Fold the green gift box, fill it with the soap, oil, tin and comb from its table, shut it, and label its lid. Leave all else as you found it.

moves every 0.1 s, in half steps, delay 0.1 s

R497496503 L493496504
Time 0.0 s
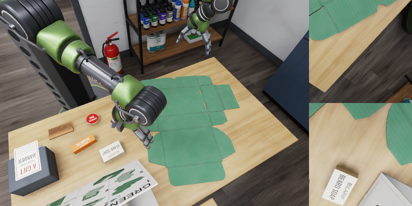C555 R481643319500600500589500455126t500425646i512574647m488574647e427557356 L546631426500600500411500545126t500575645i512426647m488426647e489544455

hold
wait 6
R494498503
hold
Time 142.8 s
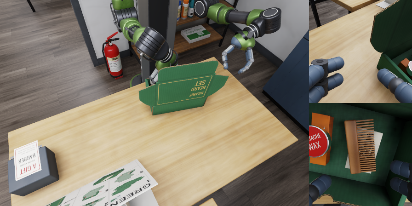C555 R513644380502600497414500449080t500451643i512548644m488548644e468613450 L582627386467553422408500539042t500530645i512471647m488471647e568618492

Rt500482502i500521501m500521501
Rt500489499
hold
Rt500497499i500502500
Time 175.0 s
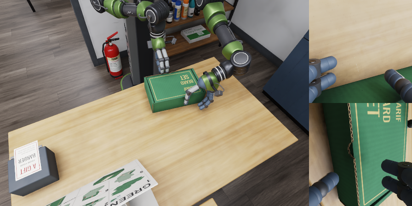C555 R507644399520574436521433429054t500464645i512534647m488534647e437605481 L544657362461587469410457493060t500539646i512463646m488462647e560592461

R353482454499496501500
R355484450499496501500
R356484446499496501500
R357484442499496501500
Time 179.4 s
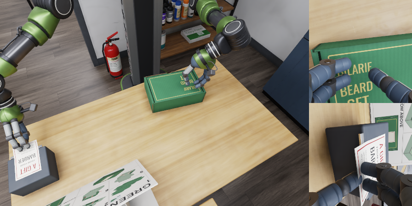C555 R390647309538553424524415453000t500493642i512508645m488508645e411578417 L541639375480597488402479492019t500518646i512481647m488482647e555597468

Rm500490496 Lt500494500i500505500m500506500
Rt500508496i500491496m500491496 Lt500494500i500505500m500506500
Rt500507497i500492497m500492497 Lt500494500i500505500m500506500
Rt500506497m500493497 Lt500494500i500505500m500506500
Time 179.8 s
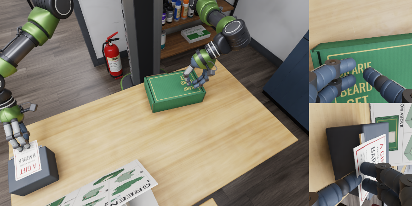C555 R390647309539552424524415453000t500493643i512508645m488508645e411578417 L540639375480597488402479492006t500511646i512486647m488488647e555597468

R503498503t500506498i500493498 Lt500495500i500505500m500506500
R504478499t500505498m500494498 Li500505500m500505500
R509452492i500494498 Li500505500
R513424482 Lt500499499i500501499m500502499
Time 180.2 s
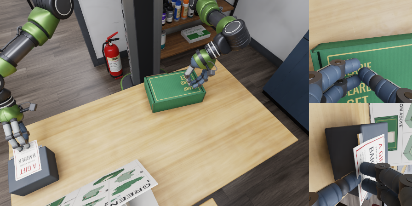C555 R390646309539553424524415453000t500492643i512507645m488507645e411578417 L540639375480597488402479492000t500506646i512492647m488494647e555597468

R518404476t500503499i500496498m500496499 Lt500493497i500504498m500506497
R527390476t500502500i500498499m500498499 Lt500487493i500509496m500511495
R541390482499500499500t500501500i500499500m500499500 Lt500473482i500521489m500523487
R572420516499502499500t500500501i500501500m500500501 Lt500479486i500516491m500519490
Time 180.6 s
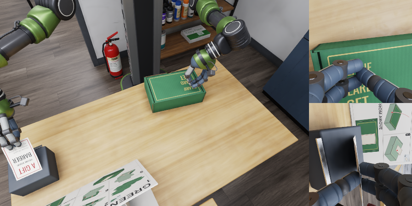C555 R393630305538553425524415453000t500493643i512506645m488506645e413579417 L541639375480597488403479492000t500502644i512495645m488496646e555597468

R602458551497504497500t500499501m500501500 Lt500487493i500509496m500512494
R624490580496506499500t500498501i500501500m500501500 Lt500494497i500504498m500506497
R631498590496506499500t500498501i500501501m500501500 Lt500501500i500499500m500501499
R633502594496506499500t500498501i500502501 Lt500503501i500497501m500499500
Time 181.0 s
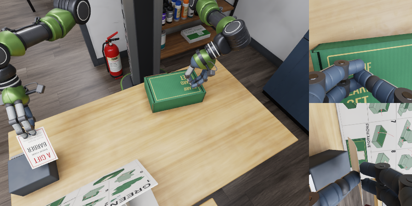C555 R410623313536552423522415453000t500491644i512507645m488507645e422589426 L540639375480597488402479492000t500500643i512496645m488498646e555597469

R633504594496506499500t500497501i500503501m500503501
R631506592 Lt500502500
R610504577497504497500t500498501 Lm500499500
R568500548
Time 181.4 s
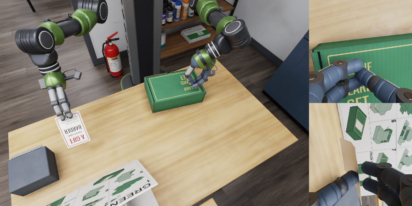C555 R433624328534551420520414454004t500488645i512510646m488510646e435600445 L541639375480597488403479492000t500503643i512494646m488497646e555597468

hold
hold
hold
R500498503500500500500 Lt500501500i500501500
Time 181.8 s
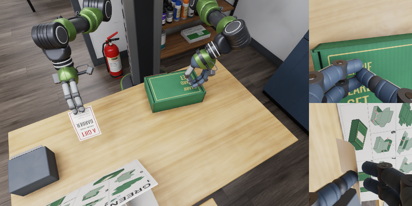C555 R439624332533550420519413454006t500488646i512510646m488510646e438602452 L541639375480597488403479492000t500503643i512494646m488496646e555597468

hold
hold
hold
Lt500501501
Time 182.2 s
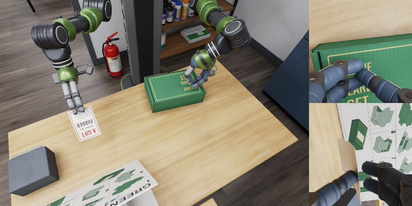C555 R439623332533550420519413454006t500488646i512510646m488510646e438602452 L541639375480597488403479492000t500504643i512494646m488497646e555597468

R501498501
R523494517499502499500t500501499
R552488538496502499500 Lt500501500
R586482561496504499500
R607476577493504499500
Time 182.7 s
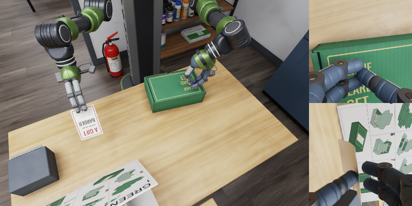C555 R442623335533549419518413454005t500488645i512510646m488510646e439603455 L540639375480597488402479492000t500504643i512494646m488497646e555597468

R617474584493506499500
R621476585492504497500
R621482585492504497500
R621490585492504497500
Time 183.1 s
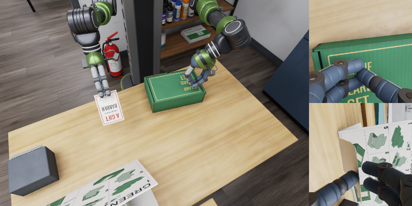C555 R462619348530546416516411457005t500489645i512510646m488510646e443605469 L541639375480597488403479492000t500504643i512494646m488497646e555597468

R621500588493504496500 Lm500498501
R621508588493504496500t500500501 Lt500502501
R620516587493504496500
R621522585492504497500 Lt500501500m500499500
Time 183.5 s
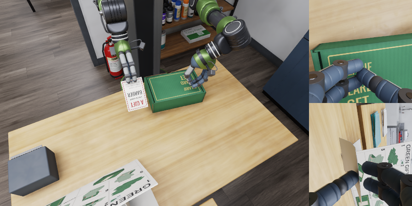C555 R483618363528541413513409461005t500489645i512510646m488510646e440605481 L541639375480597488403479492000t500504643i512495646m488496646e555597468

R620528584492504497500
R618534585493504499500
R609532578494504497500t500499500
R595528570494504497500
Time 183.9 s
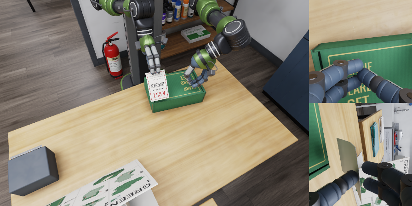C555 R504623377526537411511407465005t500489646i512510646m488510646e435605484 L541639375480597488403479492000t500505643i512495646m488495646e555597468

R565518548 Lm500501500
R534508526
Lt500499501
hold
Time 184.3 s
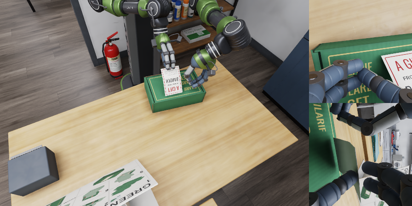C555 R517627386524534409509406467006t500488646i512510646m488510646e436605481 L541639375480597488403479492000t500505643i512495646m488496646e555597468

Rt500501499
Lt500499500
hold
hold
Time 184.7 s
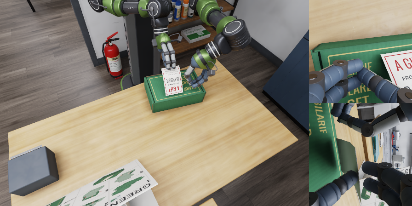C555 R517627386524534409509406467005t500488645i512510646m488510646e436605481 L541639375480597488403479492000t500504644i512494646m488495646e555597468

R499500501 Lm500502500
hold
Lm500502499
hold
Lt500499500
hold
Rt500499501
R499506504504500501500
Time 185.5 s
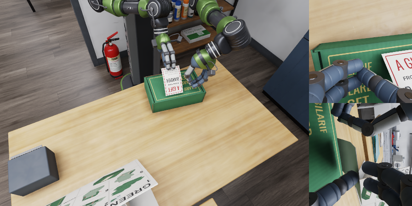C555 R517627386524534409509406467005t500489645i512510646m488510646e436605481 L541639375480597488403479492000t500504644i512494646m488496646e555597468

R496524510514500503500
R496544516525500506500
R496556518530500507500
R496558518534500509500
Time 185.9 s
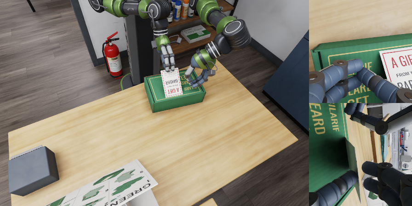C555 R516632388524543413511410458006t500488646i512510646m488510646e436605480 L541639375480597488403479492000t500504644i512494646m488496646e555597468

R496558518534500509500t500501500 Lt500499500
R494550517530500507500
R496532513518500504500
R497514506508500503500 Lm500502499
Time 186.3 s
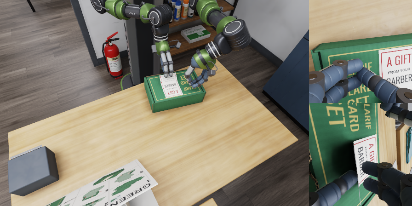C555 R516642391521560423515420442005t500488646i512510646m488510646e440606478 L541639375480597488403479492000t500504644i512494646m488496646e555597468

Rt500500499
Lt500499499
hold
Lm500503499
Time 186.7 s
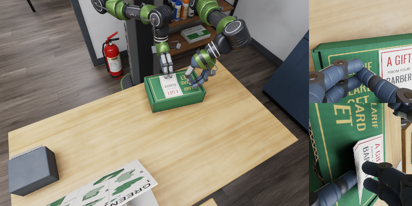C555 R516644391521562424516421441005t500489645i512510646m488510646e440606477 L541639375480597488403479492000t500504644i512494646m488496646e555597468

L496498501
R497498506 L472502497
R496498510 L441506491
L412510488t500498500
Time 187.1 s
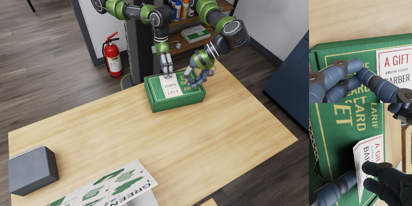C555 R515643391521562424516421441005t500489645i512510646m488510646e440606478 L538639375480597488403479492000t500504644i512494646m488496646e554597468

R499500507 L398512486500498500500
Rt500500501 L412524488
L439534493
R500498503 L470544498
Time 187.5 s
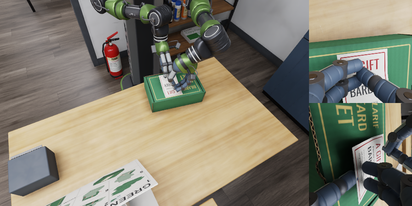C555 R515644392521562424516421441005t500488645i512510646m488510646e440606478 L523642372481597488403479491000t500503644i512494646m488496647e549596467

L489544500
L499534501
Lt500499499m500500501
Lt500490495i500506497m500506498
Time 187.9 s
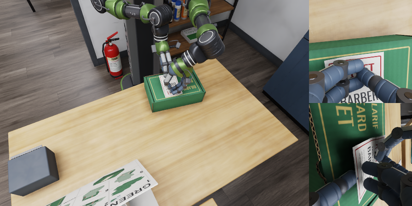C555 R515643392520561424516421441005t500488646i512510646m488510646e440605478 L521646372480597487403479491000t500504644i512495645m488498644e548596466

Rt500500499 Lt500479488i500514493m500515493
Lt500471481i500521489m500521489
Lt500473482i500519489
R499498501t500493499i500506500m500507500 Lt500475484
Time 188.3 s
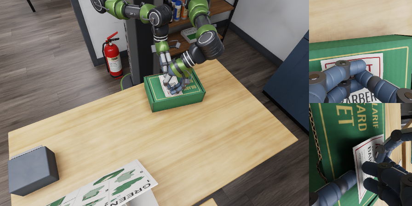C555 R515643392521561424516421441005t500488645i512510646m488510646e440605478 L520646371479597487403478492000t500501642i512499644m488501644e548596466

R499494504t500483499i500515500m500515500 Li500517490
R497490508t500481499
R497488517t500483499
R493490527t500486499 L507522504
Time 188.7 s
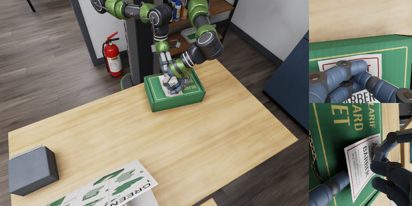C555 R515642392521561423516421441029t500477645i512522646m488522646e440606478 L519646371479597488403478491000t500499641i512499643m488503643e548596466

R493490535 Lt500478486
R493490535
R490492544t500494501
R489492545t500497502
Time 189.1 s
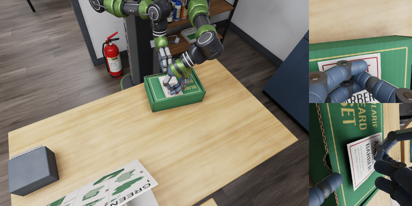C555 R514640398521561424516421441041t500468644i512525646m488525646e437605480 L519646371480597487403478491000t500499640i512500643m488503643e548596466

R494492531t500503502
Rt500507501
R501498504t500508500
hold
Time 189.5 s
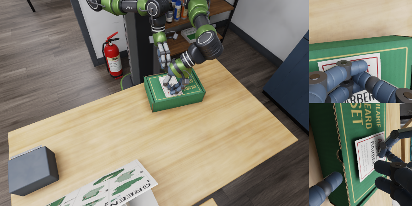C555 R513639403521561424516421441039t500470646i512525646m488525646e434605482 L519646371480597487403478491000t500499640i512500643m488503643e548596466

Rt500503500
hold
hold
hold
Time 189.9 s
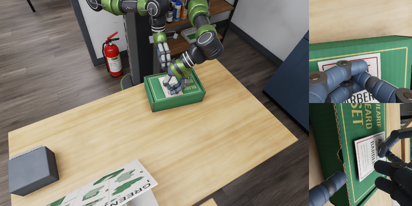C555 R513639403521561424516421441035t500474645i512525646m488525646e433605482 L519646371480597487403478491000t500499640i512500643m488503643e548596466

R504502499
hold
hold
hold
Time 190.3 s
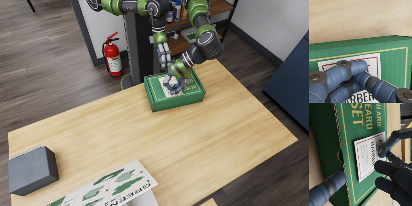C555 R513640403521561424516421441035t500474645i512525646m488525646e434605482 L519646371480597487403478491000t500499640i512500643m488503643e548596466

R465512493501482501500t500497500i500503500m500503500
R427526486504464501500
R395540477506450503500
R391548473504446501500 L506522509
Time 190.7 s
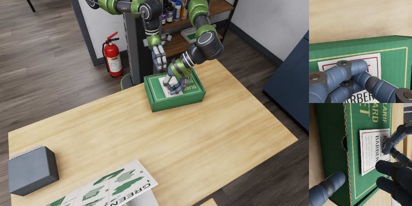C555 R506643401530563428524422442039t500471645i512527646m488527646e430604486 L519646371480597487403478491000t500499640i512500643m488503643e548596466

R424550474501460501500 L503518517
R463550477 L500514531
R494546486 L494514557501502499500
R501540493 L486514579
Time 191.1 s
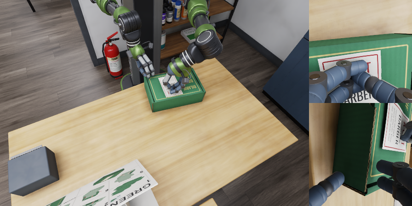C555 R494651396544564437536423447040t500471645i512528646m488528646e430603496 L519646373480597487403479491000t500498640i512500643m488504642e548597467

R501526501 L480514596t500480487m500514492
R499518504501500501500 L481516598
Ri500495500m500495500 L511514574
Ri500493500m500492500 L542512537m500514491
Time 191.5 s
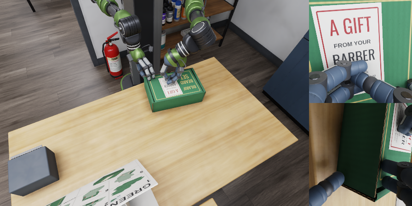C555 R494654396545563436536422449046t500471645i512534647m488534647e430603496 L516647388481597486402479492000t500496640i512500643m488505642e547602481

Ri500491500m500491500 L554510489
Ri500490500m500490500 L545510449t500481487i500516491
Ri500489499m500488499 L537508421
Ri500488499m500487499 L529508410
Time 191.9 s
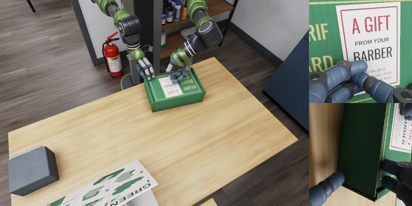C555 R494654396545562436536422449046t500471645i512533647m488534647e430603495 L523647386480597487403479492000t500496640i512500643m488505642e549602481

Ri500488498m500487498 L514508412t500482487i500515491m500513492
Ri500487498m500486498 L493510422t500486491i500511494m500509495
Ri500487498 L463510440t500483487i500515491m500513492
Ri500486497m500485497 L438510463i500515491
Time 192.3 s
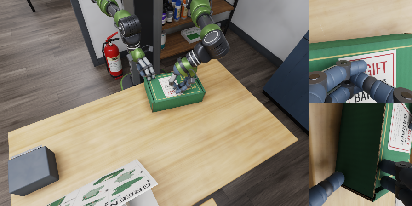C555 R494654396545562436536422449044t500471645i512532647m488532647e430603496 L524646372480597488403479492000t500495639i512499643m488505642e550596467

L432510500
Ri500486497m500485497 L439510535t500484489
Ri500486497m500485497 L456512566
Ri500485497m500484497 L467512586i500515492
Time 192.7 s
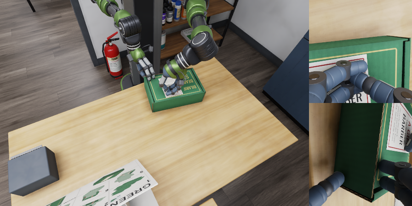C555 R494653395545562436536421449043t500471645i512530647m488531647e430603496 L514647371481597487402480492000t500495638i512499643m488505642e546595465

L473512592t500483489m500513492
L477512588
Ri500484497m500483497 L486510562501500501500i500516492m500514492
hold
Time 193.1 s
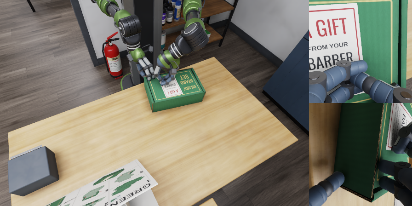C555 R494653395545562436536421450042t500471645i512530647m488530647e430603496 L509647386481597487402479492000t500495639i512499643m488505642e545601478

Ri500484497 L499510513i500516491
Rm500483496 L500510506t500487492i500512494m500510495
Ri500484497 Lt500493496i500507497m500505498
Rm500483496 Lt500498499i500502499m500501500
R494504508t500491500i500494498m500492498 L500496508t500503501i500498501m500496502
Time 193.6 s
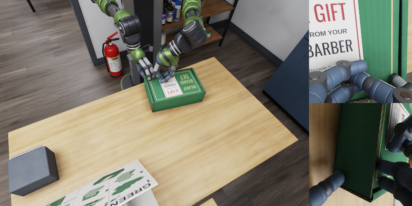C555 R494653395545562436536421450041t500471645i512529647m488529647e430603496 L509647388480597487403479492000t500495639i512499643m488505642e545602482

R490480513t500485500i500502499m500501499 L503474514t500521505i500482504m500478505
R472454523i500505499m500503499 L513448530t500537506i500469505m500459506
R448430532i500509500m500507500 L530426552t500542505i500462504m500452506
R425418544i500512501m500512501 L545418577t500537503i500469501
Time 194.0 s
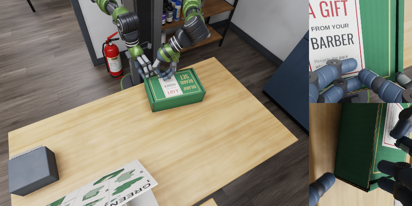C555 R491649397544564437537423448056t500458646i512531646m488530646e430602497 L510642391480597487403479492016t500516644i512481648m488485647e546603484

R414418549i500510501m500511501 L555418589t500521499i500481499m500480499
R415424548m500509500 L555424586
R426434539i500504500m500505500 L549434575t500505500
R445452527 L537452554i500499499
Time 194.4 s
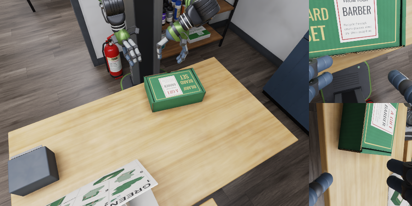C555 R477635405544564437537423448068t500456645i512541647m488541647e429598510 L519628405480597487403479492070t500544644i512456648m488457648e548605494

R469474514 Lt500500501
hold
R497498503 Lm500501500
L501500501
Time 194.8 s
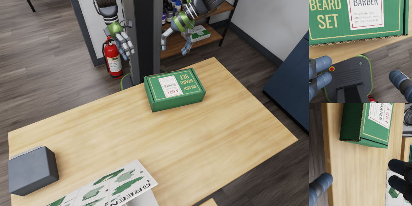C555 R471630408544564437537423448070t500456645i512543647m488543647e432596516 L522623410480597487403479492071t500545645i512456647m488456647e548605498

Li500501500m500501499
hold
hold
R500500503
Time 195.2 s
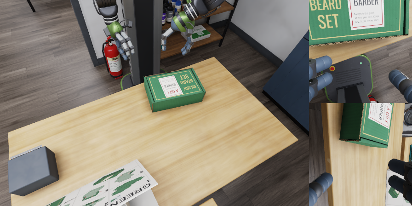C555 R471630408544564437537423448070t500456645i512543647m488543647e432596516 L523623410480597487403479492070t500545645i512457647m488457647e548605498

L500500503
hold
hold
hold
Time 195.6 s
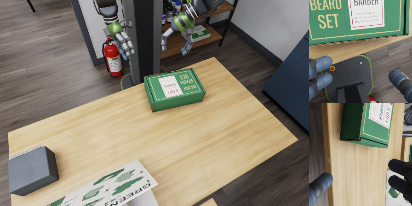C555 R471630408544564437537423448070t500456645i512543647m488543647e432596516 L523623410480597487403479492070t500545645i512457647m488457646e548605498

done
